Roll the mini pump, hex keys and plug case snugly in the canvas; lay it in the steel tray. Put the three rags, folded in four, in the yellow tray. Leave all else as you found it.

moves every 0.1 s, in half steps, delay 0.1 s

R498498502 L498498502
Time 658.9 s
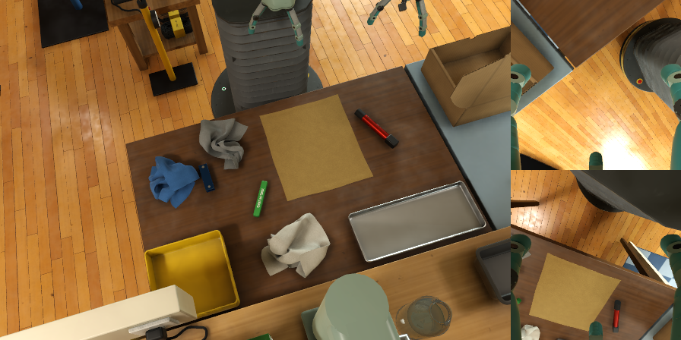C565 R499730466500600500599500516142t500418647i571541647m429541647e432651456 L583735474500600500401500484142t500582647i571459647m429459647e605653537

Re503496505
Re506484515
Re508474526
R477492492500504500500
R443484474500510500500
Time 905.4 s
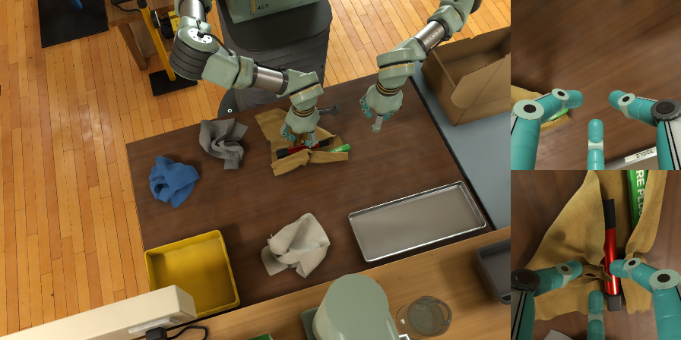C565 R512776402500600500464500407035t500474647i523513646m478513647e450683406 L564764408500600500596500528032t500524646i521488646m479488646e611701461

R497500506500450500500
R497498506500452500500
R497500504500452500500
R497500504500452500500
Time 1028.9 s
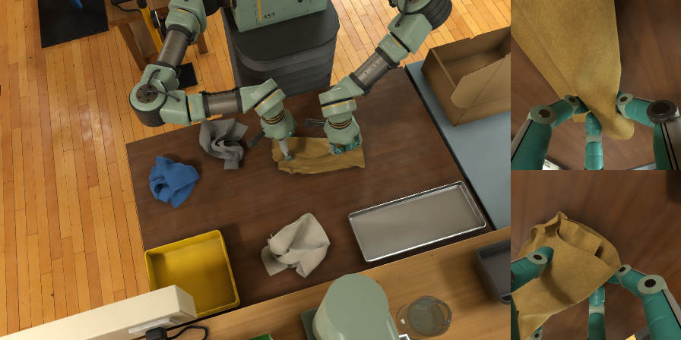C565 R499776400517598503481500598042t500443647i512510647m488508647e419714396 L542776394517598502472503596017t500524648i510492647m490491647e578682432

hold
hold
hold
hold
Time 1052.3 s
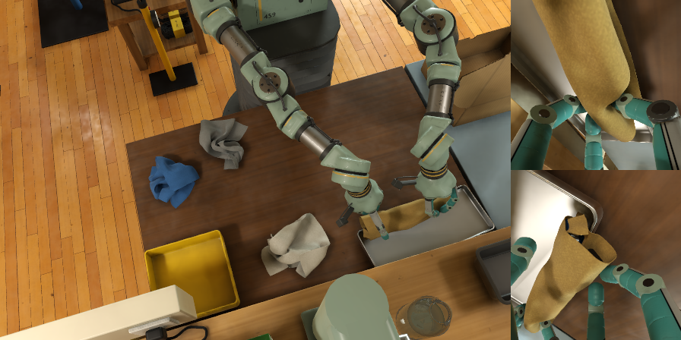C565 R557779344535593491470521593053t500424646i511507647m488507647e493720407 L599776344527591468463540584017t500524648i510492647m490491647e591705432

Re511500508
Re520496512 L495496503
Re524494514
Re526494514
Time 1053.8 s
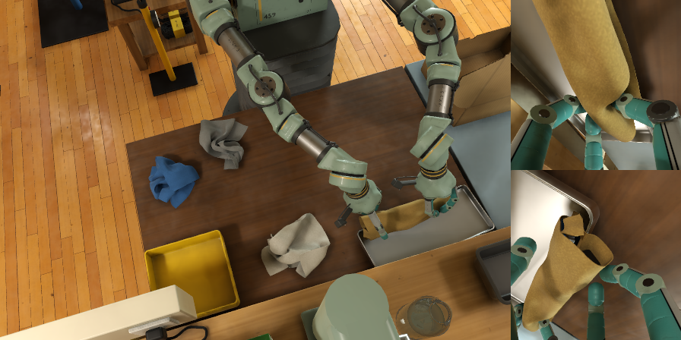C565 R556780345537593492470520593053t500424646i511507647m488507647e490721405 L598776344527591468463540584017t500524648i510492647m490491647e591705432

R494512511
R494512511
R494510509
hold
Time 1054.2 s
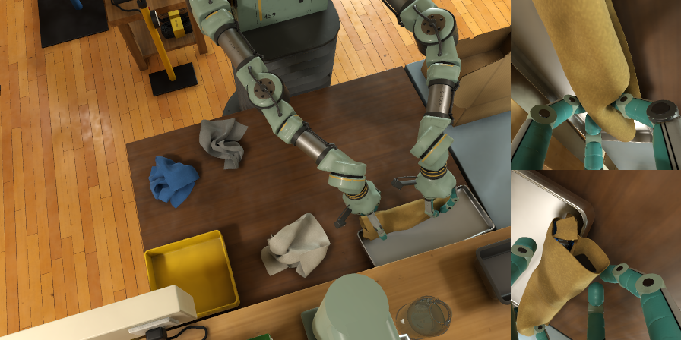C565 R556783345537593492470520593053t500424646i511507647m488507647e490723405 L598776344527591468463540584017t500524648i510492647m490491647e591705432

hold
hold
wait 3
Rt500510501
Rt500510501
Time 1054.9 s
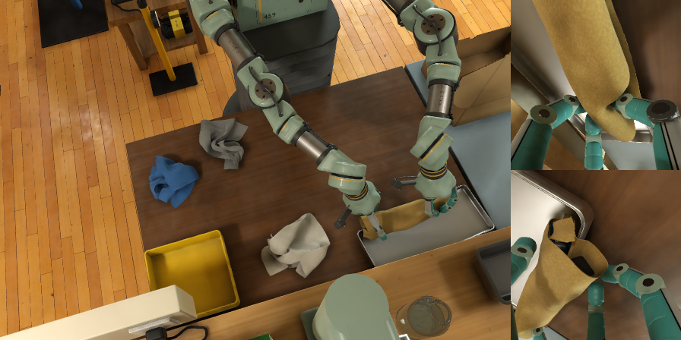C565 R557784345537593492470520593053t500424646i511507647m488507647e490723405 L598776344527591468463540584017t500524648i510492647m490491647e591705432

Rt500509500
hold
hold
R492496509t500501500
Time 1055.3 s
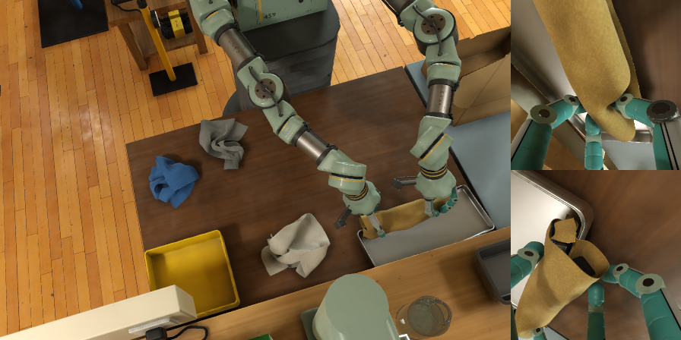C565 R557784345537593492470520593047t500433647i511507647m488507647e490723405 L598776344527591468463540584017t500524648i510492647m490491647e591705432

hold
hold
hold
hold
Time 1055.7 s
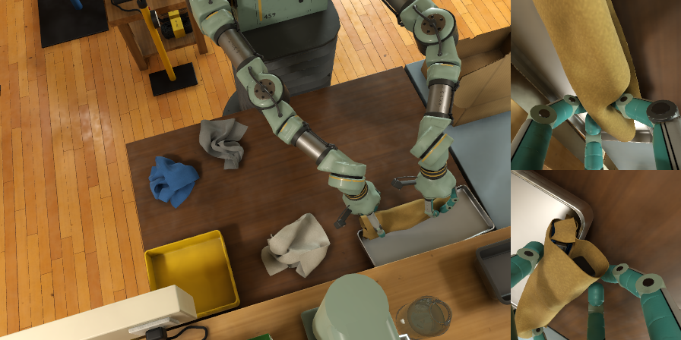C565 R556784345537593492470520593047t500433647i511507647m488507647e490723405 L598776344527591468464540584017t500524648i510492647m490491647e591705432

hold
R492496513502502500500 L497496508
R491494519504502501500 L494496509500502500500
R488494522506504503500 L492496511
R488492524506504503500 L492496513500504500500
R488492524506504503500 L492496513500504500500
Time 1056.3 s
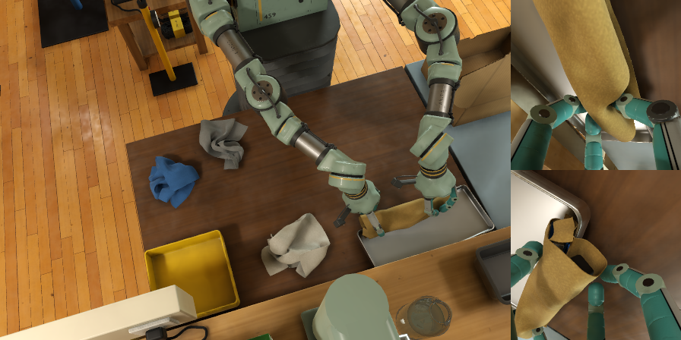C565 R556784346536593493471519594048t500432646i511507647m488507647e488724404 L598776345527591468464540584017t500524648i510492647m490491647e592705433

R490492525506504503500 L494496513500504500500
R490492525506504503500 L492496513500504500500
R490494525506504503500 L492496513500504500500
R490494525506504503500 L492496513500504500500
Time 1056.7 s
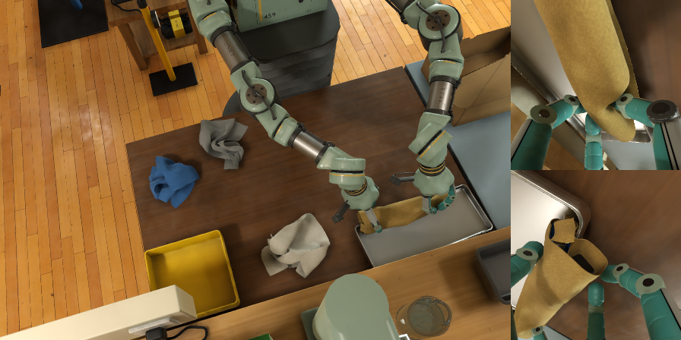C565 R555783349534594495473515595048t500432646i511507647m488507647e484725402 L597776346526591468466540585017t500524648i510492647m490491647e594704434

R490494523506504503500 L492496513500504500500
R490492523506504503500 L492496513500504500500
R490492523506504503500 L494496513500504500500
R492492523506504503500 L494496513500504500500
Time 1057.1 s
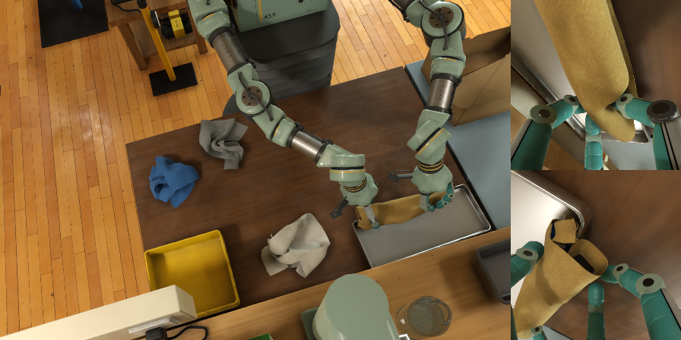C565 R554783352532595497474512596048t500432646i511507647m488507647e482725401 L596776348525591467468540586017t500524648i510492647m490491647e595703435

R490492521506504503500 L494496511500504500500
R490492521503504505500 L492496511500504500500
R491492519504504503500 L492496511500504500500
R493494517504504503500
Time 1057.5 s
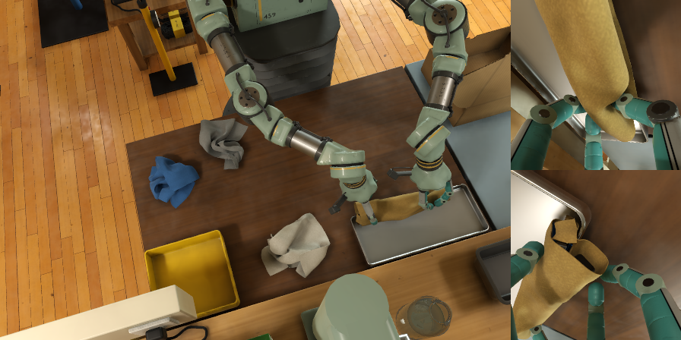C565 R553782355531595498476509597048t500432646i511507647m488507647e480725400 L596776349525591467470540586017t500524648i510492647m490491647e597702436

hold
hold
hold
L497496504
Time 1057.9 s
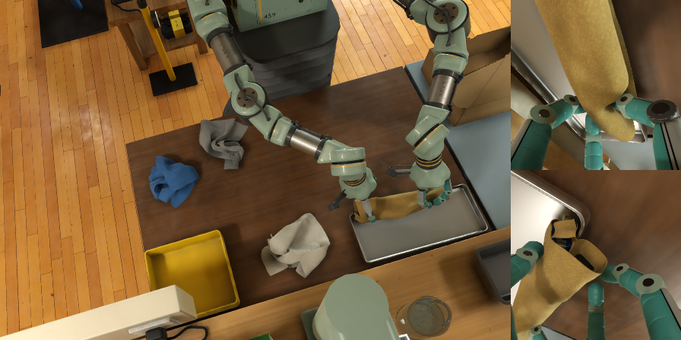C565 R553782356529596499478508597048t500432646i511507647m488507647e479725400 L595776350524591466471540587017t500524648i510492647m490491647e598702436

hold
Rt500496501
Rt500497501
Rt500497501
Rt500495500
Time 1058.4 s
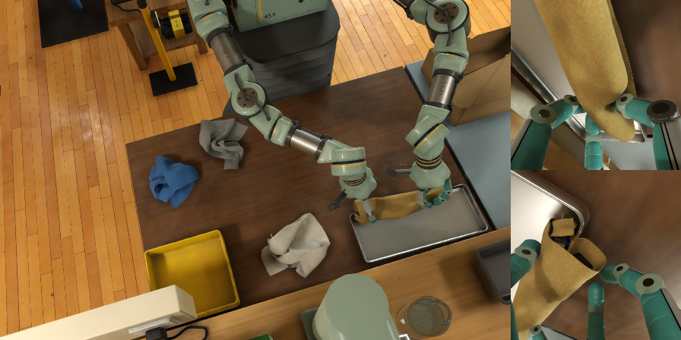C565 R553782356529596499478507597050t500428647i511507647m488507647e479725400 L595775350524591466471540587017t500524648i510492647m490491647e598702437

Rt500494500
Rt500494499
Rt500495499
hold
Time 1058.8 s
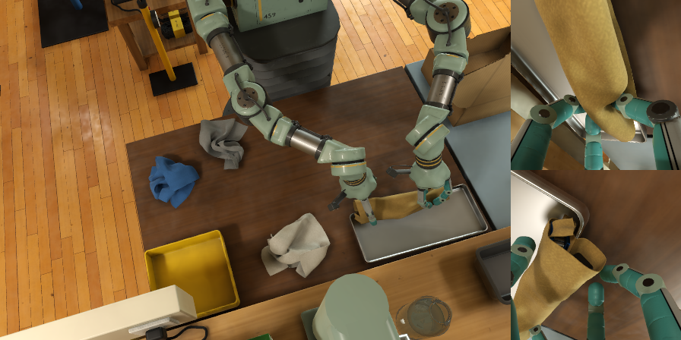C565 R553782356529596500478507597054t500422647i511507647m488507647e479725400 L595775350524591466471540587017t500524648i510492647m490491647e598702437

hold
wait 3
R493496503
hold
hold
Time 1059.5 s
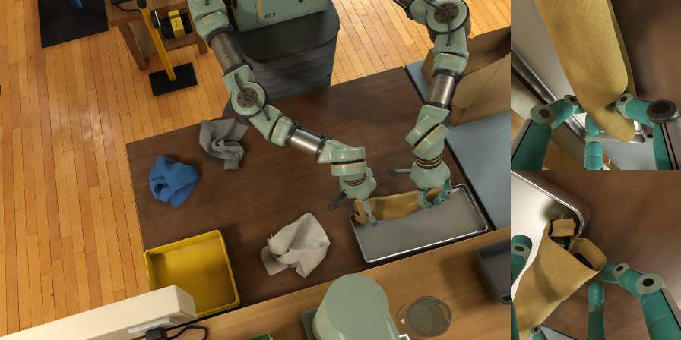C565 R553782356529596499478507597056t500419646i511507647m488507647e479725400 L595775350524591466471540587017t500524648i510492647m490491647e598702437

hold
R495496505
hold
hold
R496496501500498498500 L498498498
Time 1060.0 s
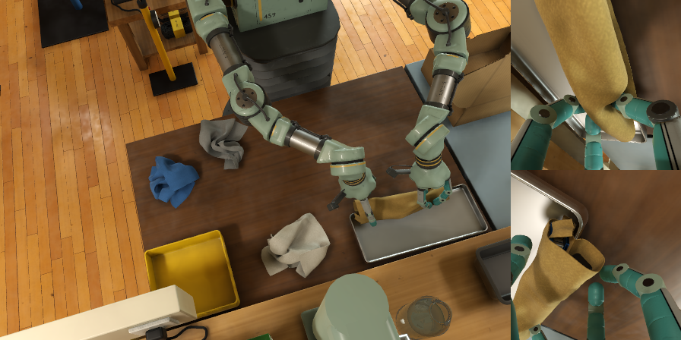C565 R552781356529596499478507597056t500419646i511507647m488507647e478725400 L595775350524591466471540587017t500524648i510492647m490491647e598702436

R494494499503498496500 L501498494
R494492497 L502500490
R494492497503498494500 L502500490
R494490497503498494500 L500500488
